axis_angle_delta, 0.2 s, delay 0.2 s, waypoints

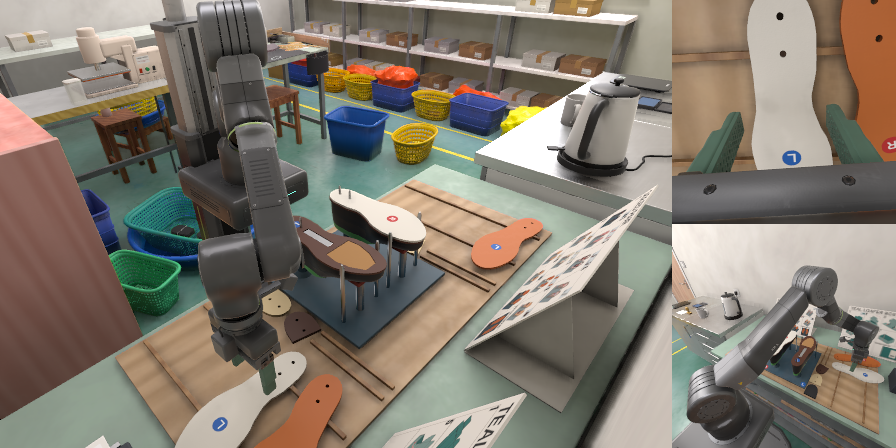R 585 -376 72, 0 0 -100, 100 3 0, 71. Base. Camera 997 -575 650, -59 58 -56, 71 70 -3

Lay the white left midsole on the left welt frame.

position: -0.1 0.1 -1.4; gripper: 7.0
base: 0.0 0.0 0.0
